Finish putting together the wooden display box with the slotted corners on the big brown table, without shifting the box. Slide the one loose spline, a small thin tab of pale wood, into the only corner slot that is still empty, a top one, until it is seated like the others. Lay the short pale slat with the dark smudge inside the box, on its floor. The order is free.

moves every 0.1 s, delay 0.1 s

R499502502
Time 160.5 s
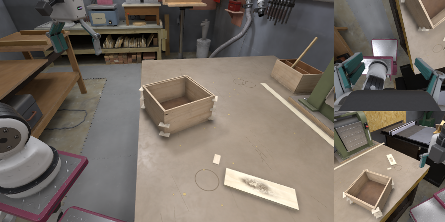C537 R434545384500600500597500475120e383480318

R504503501
R510507500500501500496
R519514497500503500500
R528519495500506500492
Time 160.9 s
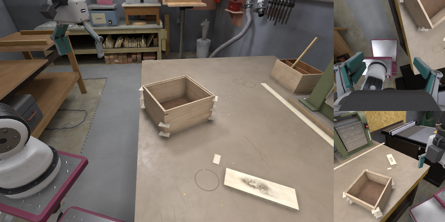C537 R439548382500600500596500473116e385479320

R535523494500511500500
R540526492500516499493
R542527491499520499500
R542527491499522499492
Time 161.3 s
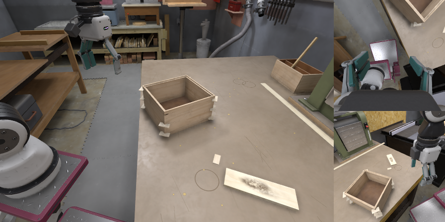C537 R458560378500600500585500448098e392478328

R543527492500523499500
R543527492500522499493
R543527491500523499500
R543527491500523499493
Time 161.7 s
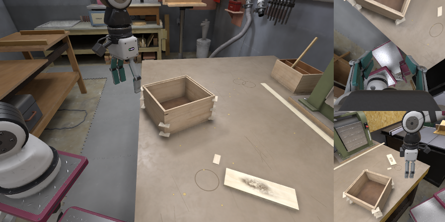C537 R475570374500600500566500425085e405479338

R543527491500523499500
R544527492500523499492
R543527491500522499500
R544527491499522499493
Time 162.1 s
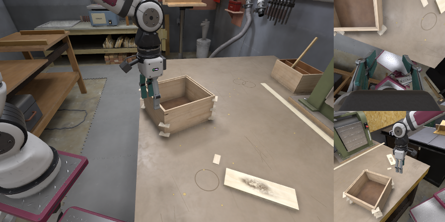C537 R496583368500600500533500406065e421483348

R543527492500523499500
R543527492500523499500
R543527491500523499500
R543527491500522499500
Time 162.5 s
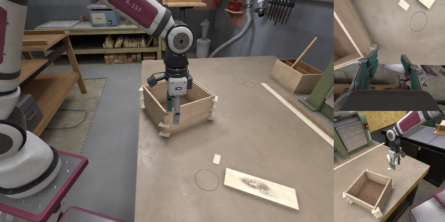C537 R515595363500600500499500400061e438492356

R543527492500522499500
R543528492500522499497
R542530492500520499500
R540532492500517499500
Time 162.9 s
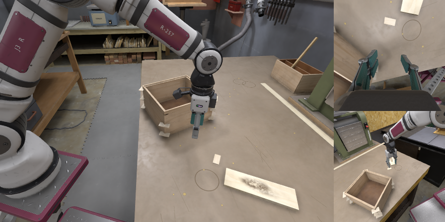C537 R534608358500600500468500405058e455505361

R538535493500512499500
R535537494500506499500
R528538495500503499500
R520535498
